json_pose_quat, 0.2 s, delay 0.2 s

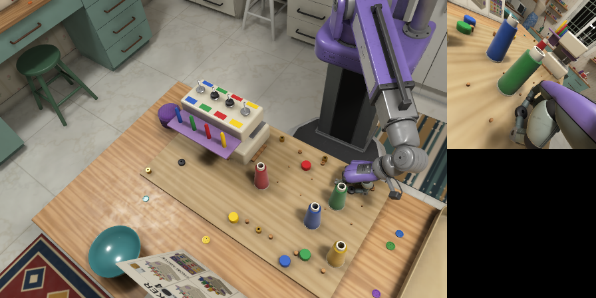R 531 217 12, 0 0 -100, 26 -97 0, 3, tips 18 30 104, 18 64 104, 7 32 73, -8 28 67, -17 30 58. Base. Camera 1132 288 1037, -42 -40 -81, -56 82 -11
{"arm": {"position": [0.531, 0.217, 0.012], "rotation": [0.001, 0.991, 0.131, -0.001], "gripper": 0.003, "thumb": [0.018, 0.030, 0.104], "index": [0.018, 0.064, 0.104], "middle": [0.007, 0.032, 0.073], "ring": [-0.008, 0.028, 0.067], "little": [-0.017, 0.030, 0.058]}, "base": [0.000, 0.000, 0.000]}

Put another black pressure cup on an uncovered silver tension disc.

{"arm": {"position": [0.537, 0.202, 0.070], "rotation": [0.001, 0.990, 0.143, -0.002], "gripper": 0.000, "thumb": [0.019, 0.034, 0.102], "index": [0.019, 0.060, 0.103], "middle": [0.007, 0.032, 0.071], "ring": [-0.008, 0.028, 0.065], "little": [-0.016, 0.031, 0.057]}}
